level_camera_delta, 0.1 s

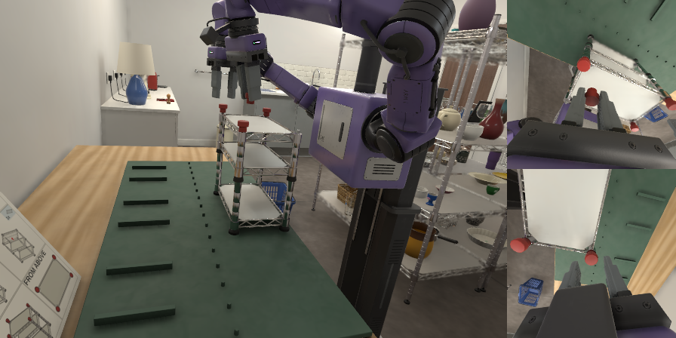R -78 82 905, 0 100 0, -79 0 -62, 42. L 0 58 707, 21 97 13, -52 0 86, 24. Base. Camera 407, 3 32 95, 100 -10 0

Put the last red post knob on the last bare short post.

R500500500500500500500 L567495503500500499476 B500500500
